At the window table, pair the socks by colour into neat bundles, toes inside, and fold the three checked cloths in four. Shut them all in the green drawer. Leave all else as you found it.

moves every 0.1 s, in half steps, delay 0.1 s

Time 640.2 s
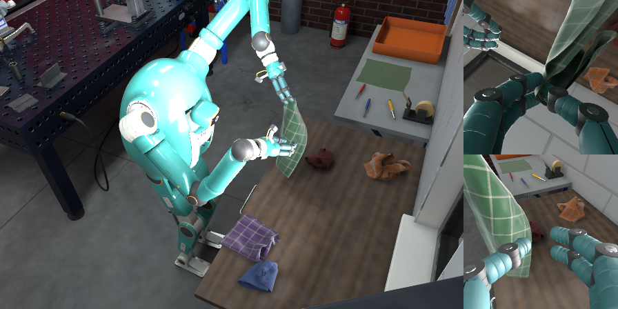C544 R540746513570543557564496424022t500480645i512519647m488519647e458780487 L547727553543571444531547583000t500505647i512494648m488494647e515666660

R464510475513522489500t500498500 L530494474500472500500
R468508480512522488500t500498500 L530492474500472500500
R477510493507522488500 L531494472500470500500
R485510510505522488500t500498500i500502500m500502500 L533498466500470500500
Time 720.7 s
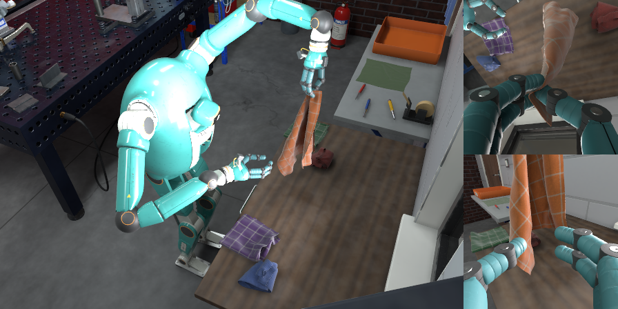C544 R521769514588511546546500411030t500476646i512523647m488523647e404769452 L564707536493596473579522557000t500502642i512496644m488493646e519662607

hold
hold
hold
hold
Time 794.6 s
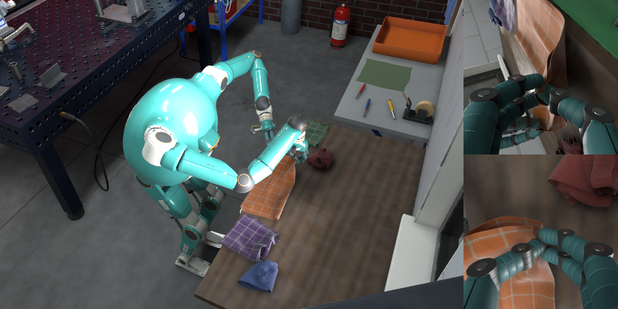C544 R558805553509598520591500458000t500496642i512506645m488507645e500774497 L534806564514546412515587548000t500505643i512495645m488494645e517765689

R503486492504500498500 L503484492504506494500e441644469
R503486492506500499500 L503484492505506496500e430668443
R504478489507500497500 L501480493505508496500e459620433
R503470483509500496500 L503472488509512491500e515548448
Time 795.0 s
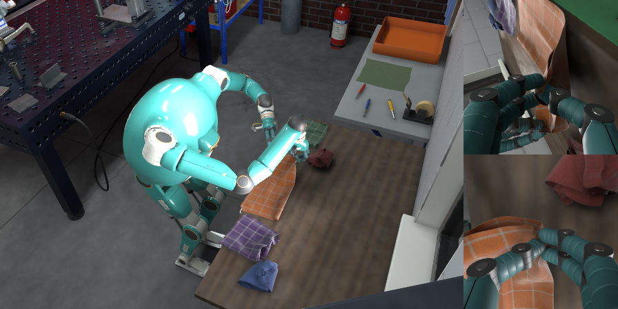C544 R559802551511597524591500458000t500496642i512506645m488507645e499774495 L534802563511548413519585549000t500505643i512495645m488494645e505794682

R504464480511500495500 L505464482513512489500e554506456
R506464480513500494500 L506460480513512489500e563496456
R505468482511500495500 L503466483509510491500e553496459
R504476485507500497500 L500474487507508492500e539500466
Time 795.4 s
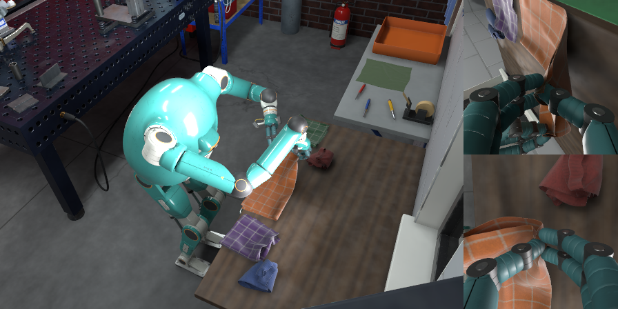C544 R560794547515594532591500458000t500496642i512506645m488507645e498773490 L535794559507554416530579554000t500505643i512495645m488494645e512800671

R503484492505500497500 L501484493e523498478
R501492497 L501492497502502499500e511498490
hold
hold
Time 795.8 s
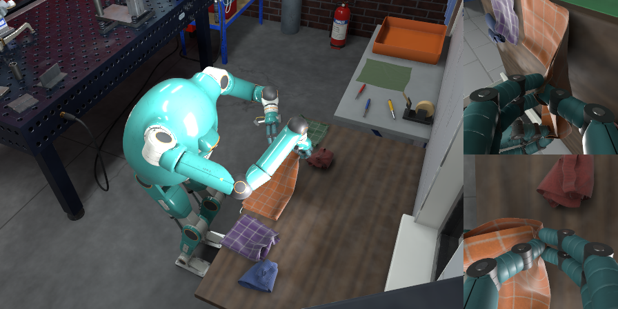C544 R561791546516592535591500458000t500496642i512506645m488507645e498773488 L535791558506557418534576555000t500505643i512495645m488494645e518800666

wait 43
R498488496502500499500 L500490496503502496500e512498488
R498476492505500497500e498484483 L500478491505504496500e529494473
R498464486509500496500e497476470 L498464486506506495500e545492454
R497456484511500495500e495480471 L497454484510506493500e555490438
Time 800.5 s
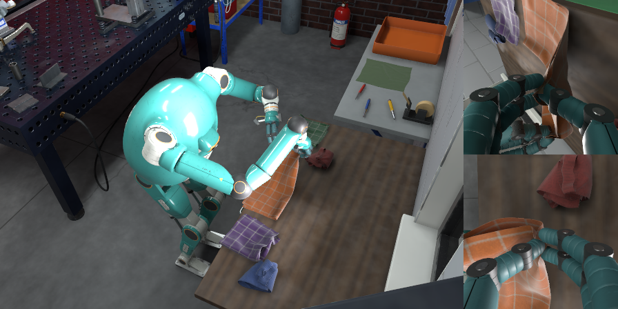C544 R560788545517592536591500458000t500496642i512506645m488507645e498771486 L535789557506558419536575556000t500505643i512495645m488494645e521799664

R496450482511500495500 L494448483512506492500e559482429
R496452482512500497500 L493448486512506492500e560466440
R496450482513500496500 L495450485510506493500e561452451
R496450482513500494500 L497450484509506491500e558442454
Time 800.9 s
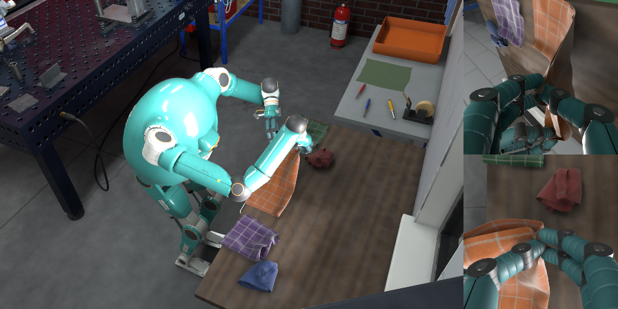C544 R560778541520588543591500458000t500496642i512506645m488507645e497768481 L534778554505564423542568559000t500505643i512495645m488494645e534795650

R496450482511500495500 L496450482509508491500e551440453
R497450484511498495500 L496448482510508493500
R497450484511500495500 L497448484508506494500
R498452486511500495500 L496450487506506495500
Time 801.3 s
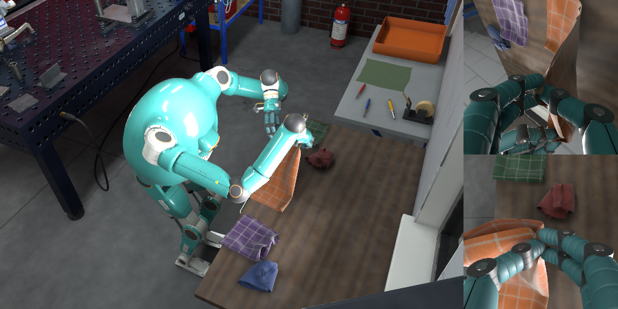C544 R559767538523583551591500458000t500496642i512506645m488507645e496765478 L534767550505569428549561562000t500505643i512495645m488494645e545782640

R497450488511500495500e496476482 L495450489503504496500
R496450491509500496500e495468476 L496448491501504497500
R496448491509500496500e496470482 L496448491500504496500
R496450491509500496500 L494448492e516446483
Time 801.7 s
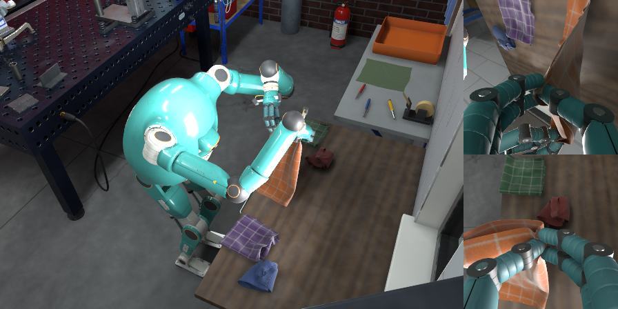C544 R559756535527578557591500458000t500496642i512506645m488507645e495760474 L533756547505571430553558562000t500505643i512495645m488494645e552770633

R496446491511500495500 L494448492501502497500e515436495
R496452491510500497500 L497450493501504497500e512442492
R497460490507500497500 L497458495
R499472494505500497500 L497472495499502498500
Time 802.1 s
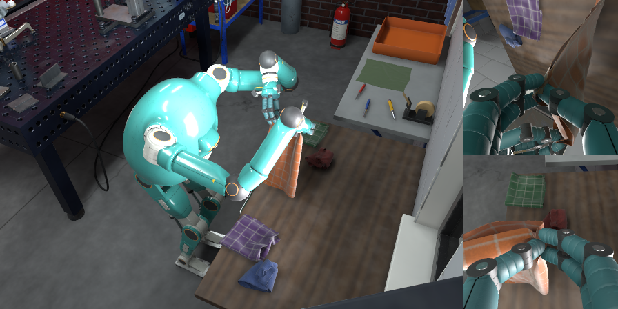C544 R558745533529572563591500458000t500496642i512506645m488507645e495755473 L532745546506571430556556561000t500505643i512495645m488494645e555758630

R501484497 L498484496
hold
R500500500
hold
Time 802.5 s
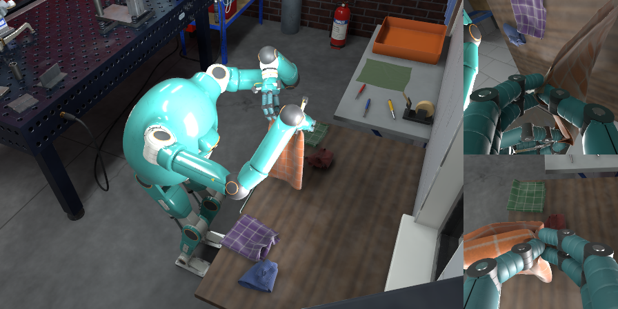C544 R558741532530571564591500458000t500496642i512506645m488507645e495754472 L532741545506571430557556561000t500505643i512495645m488494645e555754628

hold
hold
hold
hold
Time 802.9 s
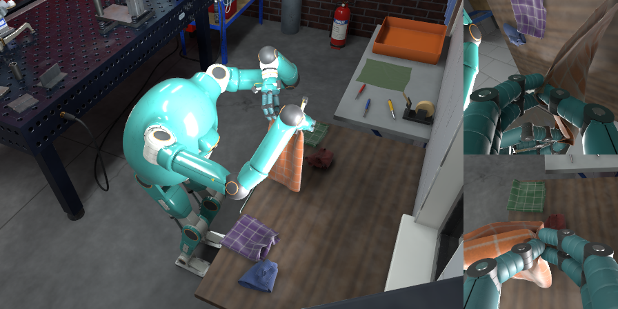C544 R558741532530571564591500458000t500496642i512506645m488507645e495754472 L532741545506571430557556560000t500505643i512495645m488494645e555754628

hold
hold
hold
hold
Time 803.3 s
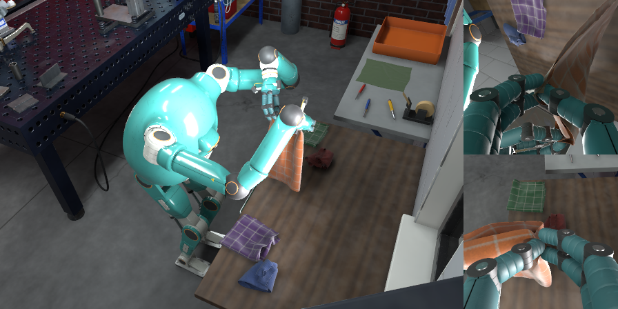C544 R558741532530571564591500458000t500496642i512506645m488507645e495754472 L532741545506571429557556560000t500505643i512495645m488494645e555754628

hold
hold
hold
hold
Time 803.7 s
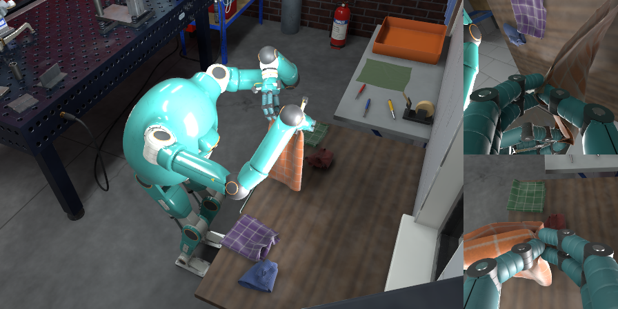C544 R558741532530571564591500458000t500496642i512506645m488507645e495754472 L532741545505571429557556560000t500505643i512495645m488494645e555754628

hold
hold
hold
hold
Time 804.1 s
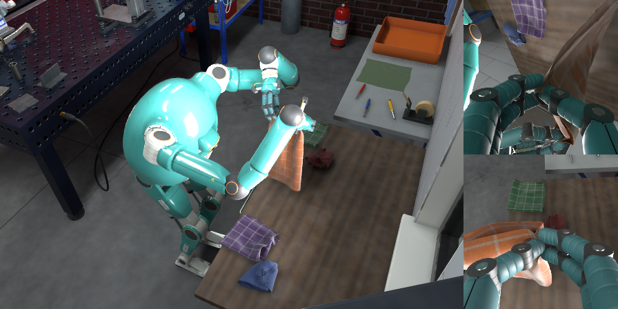C544 R558741532530571564591500458000t500496642i512506645m488507645e495754472 L532741545505571429557556560000t500505643i512495645m488494645e555754628

hold
hold
hold
hold
hold
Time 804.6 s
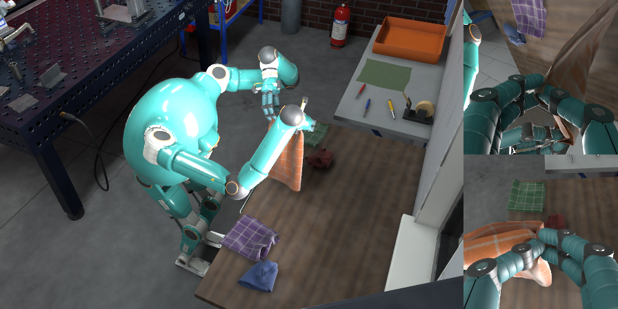C544 R558741532530571564591500458000t500496642i512506645m488507645e495754472 L532741545506571429557556560000t500505643i512495645m488494645e555754628

hold
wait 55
R503500507 L503500505
R507500514 L505500511
R511502523 L510502520
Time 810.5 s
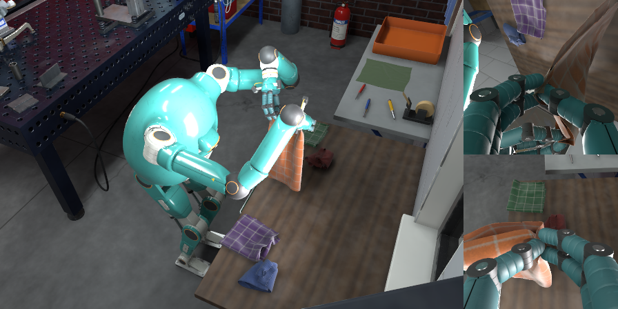C544 R558741533530571564591500458000t500496642i512506645m488507645e495754473 L532741546505571429557556560000t500505643i512495645m488494645e555754629

R515502531 L511502523
R515502535 L512502525
R514500533 L512502525
R516502532 L512502525
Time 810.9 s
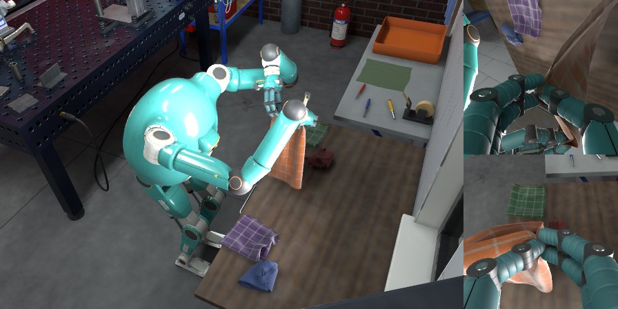C544 R561741540529571564591500458000t500496642i512506645m488507645e498753477 L534741551505571429557556560000t500505643i512495645m488494645e554756634

R516502528 L511502523
R507508514 L505508511
R499514498 L499514498
R497518488 L496518491
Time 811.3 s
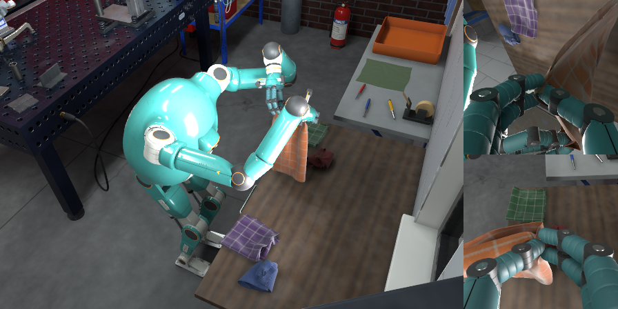C544 R563742544529571564591500458000t500496642i512506645m488507645e499752480 L536743554505571429557556560000t500505643i512495645m488494645e553758638

R496516487 L496516491
R494514487 L496514491
R493512486 L494512487
R491508482 L492510484
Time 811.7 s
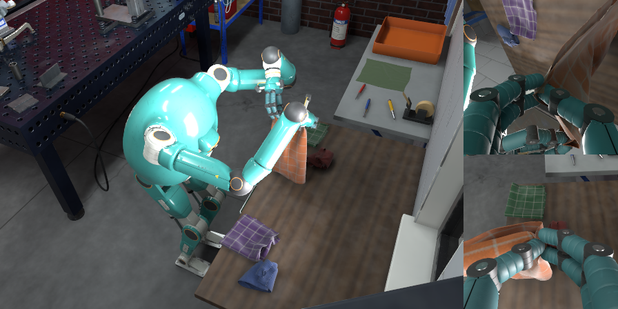C544 R562746542530571564591500458000t500496642i512506645m488507645e498755478 L535746552506571430557556561000t500505643i512495645m488494645e553760638

R490506478 L491506482
R488504475 L491504482
R488504475 L491502482
R489504477 L490504480
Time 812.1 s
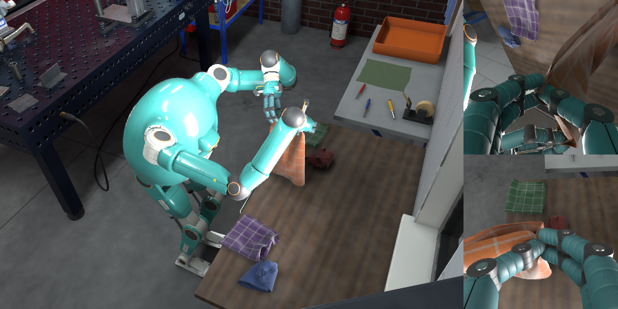C544 R560747537530571564591500458000t500496642i512506645m488507645e496758475 L533747548505571430557556561000t500505643i512495645m488494645e554760635

R489504477 L490504480
R489504477 L489504481
R489504477 L490502480
R489506477 L490504480
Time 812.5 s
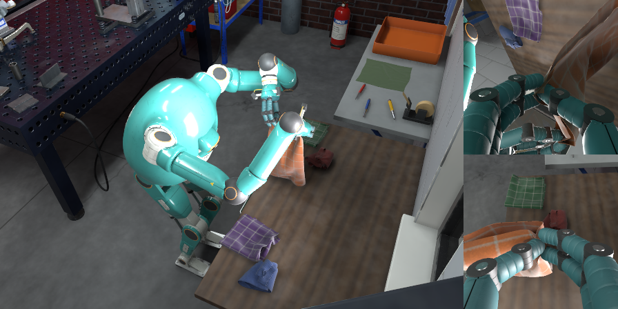C544 R557748531530571564591500458000t500496642i512506645m488507645e494759471 L531748544506571430557556561000t500505643i512495645m488494645e554760631

R488506475 L490506478
R489506477 L490506478
R489506477 L490504478
R489506477 L490506478
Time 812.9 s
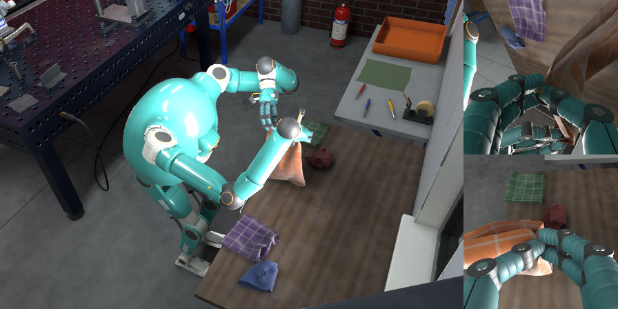C544 R555749526530571564591500458000t500496642i512506645m488507645e491761468 L529749539505571430557556560000t500505643i512495645m488494645e555759626

R489504477 L490506480
R490504480 L492504484
R494502487 L495502489
R497502495 L497502495
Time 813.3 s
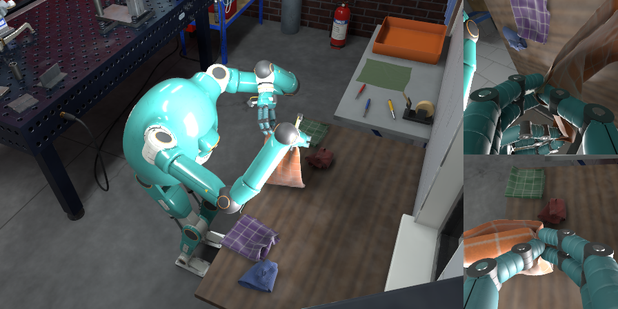C544 R553750521530571564591500458000t500496642i512506645m488507645e488763465 L527750535506571430557556560000t500505643i512495645m488494645e555759622

hold
R500500500
hold
hold
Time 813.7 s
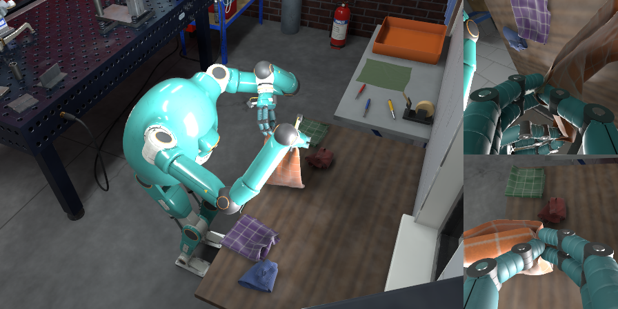C544 R552750521530571564591500458000t500496642i512506645m488507645e488763464 L527750535506571429557556560000t500505643i512495645m488494645e555759621

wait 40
R497506493 L497506493
R493512486 L493512486
R491518476 L489518477
R488524470 L487522473e496520473
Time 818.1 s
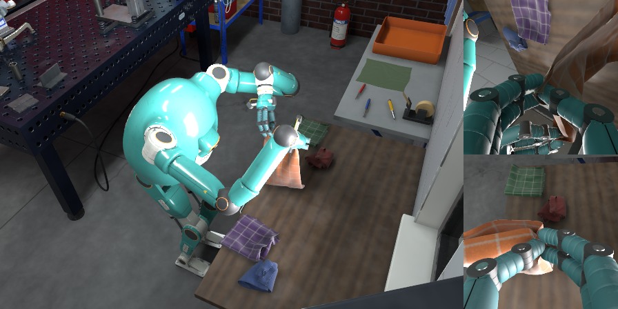C544 R552751520530571564591500458000t500496642i512506645m488507645e487764464 L526752533506571429557556560000t500505643i512495645m488494645e555760620

R486526471 L486526471e496522473
R486526471 L485528469498500501500
R485526469 L483524470
R485526469 L485524469
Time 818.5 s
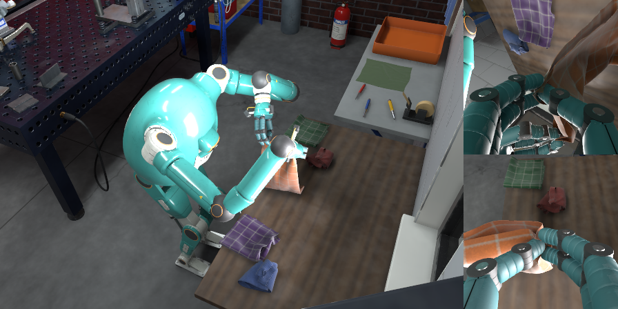C544 R549757513530570564591500458000t500496642i512506645m488507645e482769460 L523757527505570429557556560000t500505643i512495645m488494645e554763614

R485526469 L485526469499500498500
R485526469 L486526471
R485526469 L486526471498500501500
R485526469 L485526469
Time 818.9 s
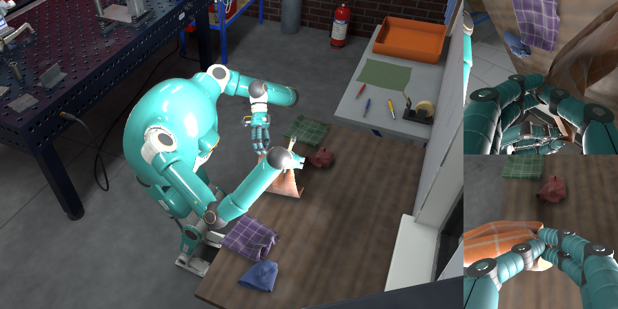C544 R546763506530570564591500458000t500496642i512506645m488507645e477773456 L520763520506570429557556560000t500505643i512495645m488494645e553766609

R485526469e467508478 L485526469498500501500
R486524471e462498472 L485524469498498501500
R485524469e465502477 L485524469498498501500
R484524468e471510485 L485524469496498502500
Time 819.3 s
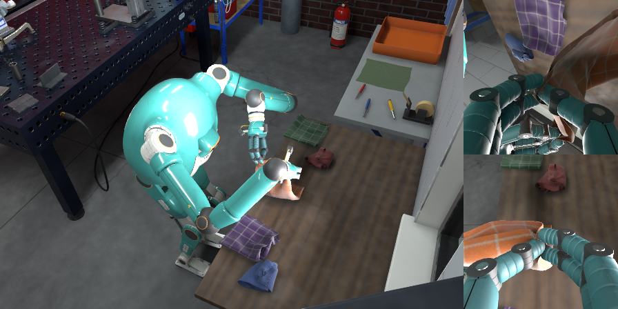C544 R543768500530571564591500458000t500496642i512506645m488507645e470775452 L517768513506569428556557560000t500505643i512495645m488494645e551770604

R487526468e472514489 L485526469
R487524468 L483524470498498501500
R485524469 L483524470498496501500
R484526468 L485526469
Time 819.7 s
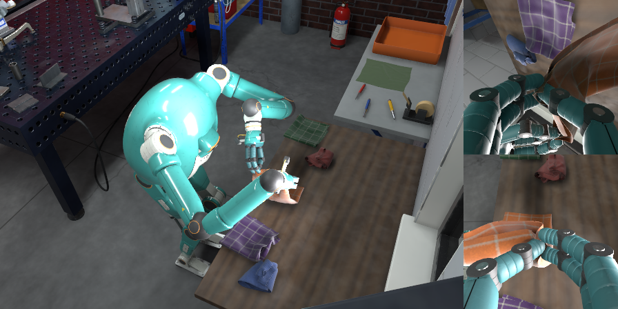C544 R540773493530570564591500458000t500496642i512506645m488507645e463777449 L514774507506568427555559559000t500505643i512495645m488494645e548774599

R485524469 L485524469496498502500
R485524469 L485524469
R485524469 L485524469496500500500
R485522469 L485522469496500500500
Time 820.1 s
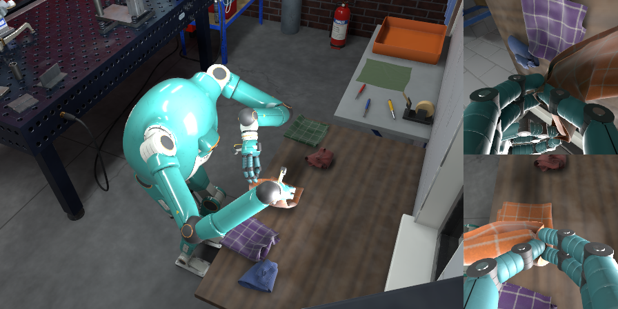C544 R536779486530570564591500458000t500496642i512506645m488507645e458780447 L511779500507567426553560559000t500505643i512495645m488494645e545777595

R488518475 L488518475496500500500
R491514482 L491514482
R496508491 L496508491497500499500
hold
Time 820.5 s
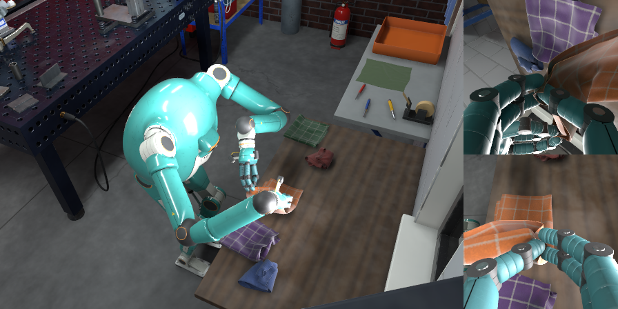C544 R534783481530570564591500458000t500496642i512506645m488507645e453781446 L508783494507565424553562558000t500505643i512495645m488494645e543780592

hold
hold
hold
hold
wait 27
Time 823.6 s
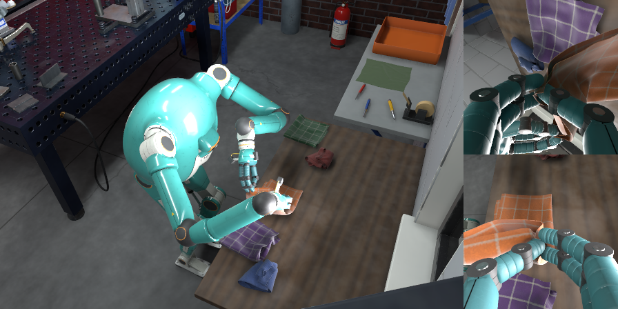C544 R534783480530571564591500458000t500496642i512506645m488507645e453781445 L508783494507564424554562557000t500505643i512495645m488494645e542781592

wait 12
R504504505498500501500 L503506505501500502500
R508512512496500502500 L506512513501498502500
R514518520495500503500 L511518519500496504500
R516522523491500504500 L515524522498496505500
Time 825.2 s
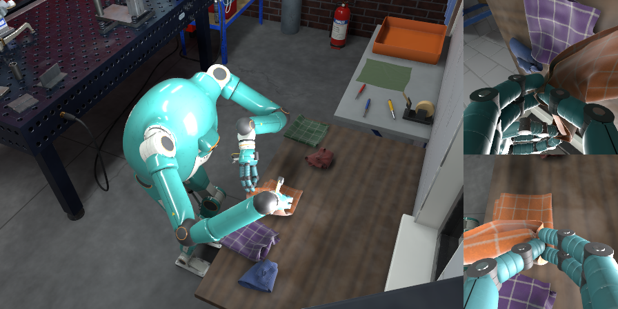C544 R534785481529572563591500458000t500496642i512506645m488507645e454781446 L509785495507564424553562558000t500505643i512495645m488494645e543782593

R517522527489500505500 L515522526497492508500
R517518532487500504500 L515520531495490509500
R516516532485500505500 L515520531495488509500
R516518534486500507500 L517520532496488511500
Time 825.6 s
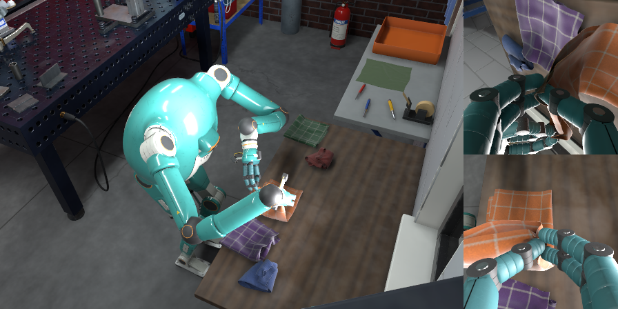C544 R538789487527577557591500458000t500496642i512506645m488507645e458781448 L512789501508563423546566559000t500505643i512495645m488494645e542787601

R516520534487500506500 L515520531496488511500
R516518532487500506500 L515520531494488510500
R516516532486500507500 L515520531494488510500
R516518532486500507500 L517518530496488511500
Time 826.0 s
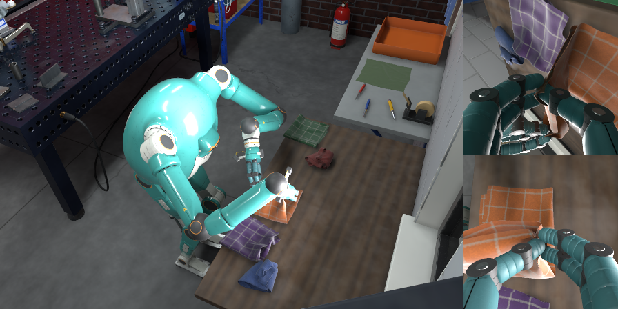C544 R541793494523584549591500458000t500496642i512506645m488507645e465780451 L515794508510561421535572560000t500505643i512495645m488494645e540794611

R516520532486500507500 L515520531496488511500m500515493
R515520531486502507500 L515522531494488510500
R517522530486502507500 L514524529494488510500
R516524528486500507500 L513526527494490510500
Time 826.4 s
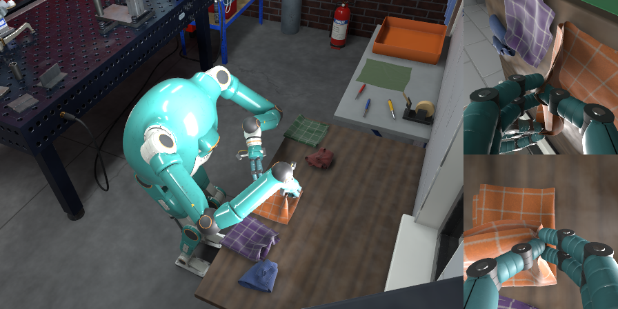C544 R544798501518590539591500458000t500496642i512506645m488507645e472779455 L518798514513559420524576560000t500505643i512495645m488495645e537799621

R514526529486500507500 L514528524494490510500
R514524529487500504500 L515526526493490508500
R514526529487500506500m500485493 L513526527493490508500
R516526528486500507500 L513526527493490508500i500515493
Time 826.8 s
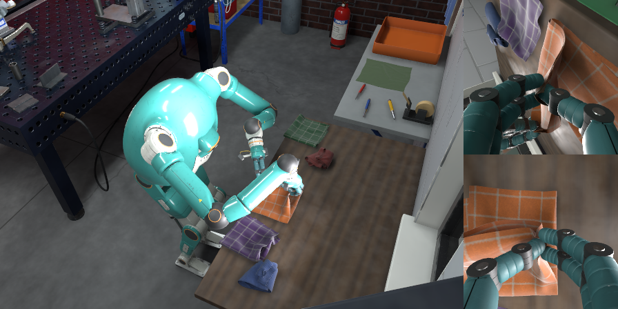C544 R547803507514595529591500458000t500496642i512506645m488507645e478778460 L521804520515555418514581557000t500505643i512495645m488495645e532804632

R516526528486500507500 L512526525494490510500
R514524529486500507500e530484526 L515526526494490510500
R514526529486500507500e530476521 L513528527494492510500t500482490
R513524527487500504500e529480524 L512526525495492507500
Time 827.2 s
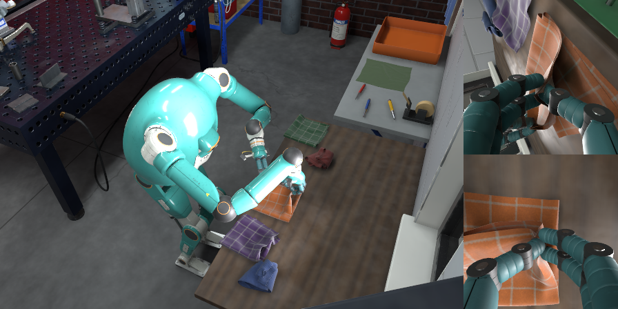C544 R550809513508598519591500458000t500496642i512506645m488506645e485776467 L524809526518552417504584554000t500505643i512495645m488495645e525808643

R511520523488500503500 L511520519496492506500
R508512516493500503500 L507514514495494504500
R503508507496500502500
L501504502
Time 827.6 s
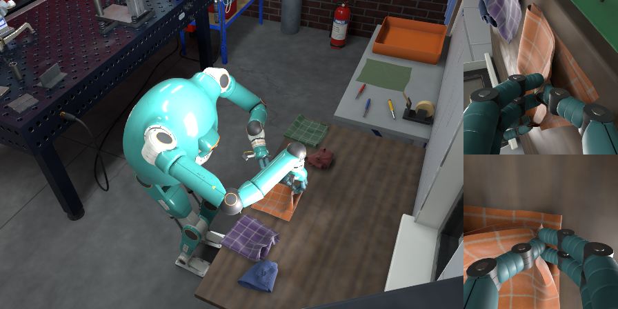C544 R553814518505599510591500458000t500496642i512506645m488506645e490773472 L526814531520550416497586551000t500505643i512495645m488495645e520809650

hold
L500500500
hold
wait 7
L500500500501500502500
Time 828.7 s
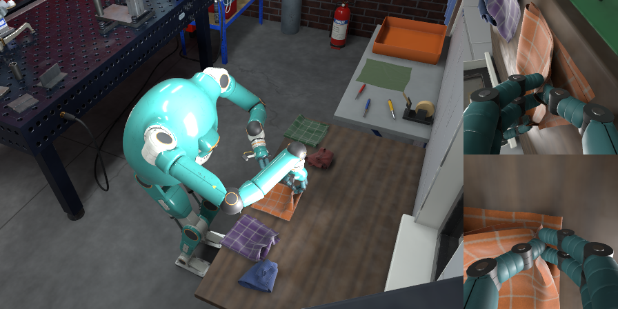C544 R553814518505599510591500458000t500496642i512506645m488506645e490773472 L526814531520550416497586550000t500505643i512495645m488495645e519809651

hold
hold
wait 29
R504502503498500501500 L502502504
R504506505495500503500 L505504506501498502500
